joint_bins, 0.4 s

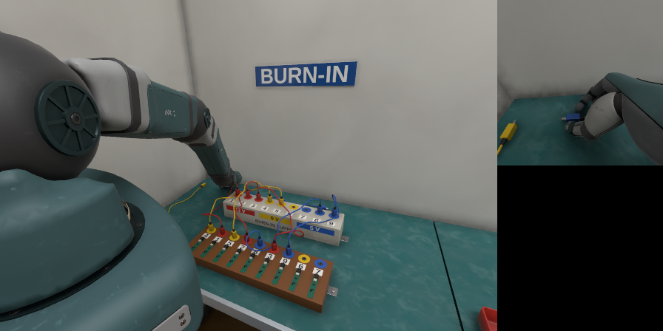R joints -38 96 45 -15 58, 644 510 18, 5 69 -72, 100 -7 0, 14, tips 15 27 124, 15 67 125, 6 44 75. Torso joints 798. Base. Camera 62 -236 508, 64 66 -39, 70 -71 -6

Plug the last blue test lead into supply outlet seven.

128 132 123 129 128 37 128 128 128 128 128 128 128 128 128 128 128 128 128
